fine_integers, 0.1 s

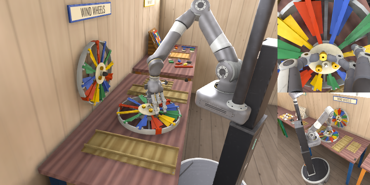R 406 217 877, -3 1 -100, -95 32 3, 20, tips 0 -24 157, 30 95 176, 0 19 160, -30 102 174. Base. Camera -291 1059 1520, 63 -63 -46, -70 -71 2
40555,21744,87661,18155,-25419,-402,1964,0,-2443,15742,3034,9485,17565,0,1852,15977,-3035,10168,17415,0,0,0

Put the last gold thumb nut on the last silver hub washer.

40562,21754,87250,18152,-25432,-396,521,0,-1921,15576,3034,9491,17559,0,942,15561,-3034,10763,16978,-7,0,1
